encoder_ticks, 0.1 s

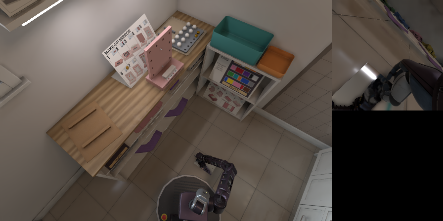R joints 63 29 -128 72 5 0 68, 450 -93 9, 0 -2 -100, 49 87 -1, 6, tips 15 26 90, 15 50 92, 5 38 53, -9 34 48, -18 35 43. Torso joints 36. Base. Camera 111 134 1817, 42 8 -90, 11 -99 -4
2765,2380,595,2866,2108,2052,2822,6,15,26,90,15,50,92,5,38,53,-9,34,48,-18,35,43,36,0,0,2048

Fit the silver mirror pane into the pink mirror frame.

2742,2418,661,2891,2085,2062,2795,0,15,33,88,16,44,88,5,38,53,-9,35,48,-18,34,44,36,0,0,2048
